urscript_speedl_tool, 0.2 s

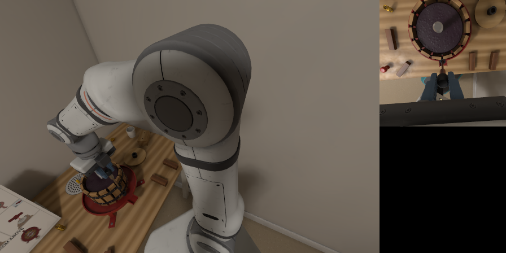R -294 468 265, 1 100 1, 40 -1 91, 20. Base. Camera 765, 0 68 73, 100 0 0

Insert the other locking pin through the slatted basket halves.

speedl(in_tool([0.001, 0.000, 0.148, 0.00, 0.00, 0.00]), a=5)
rq_move(254)
set_base([0.000, 0.000, 0.00])
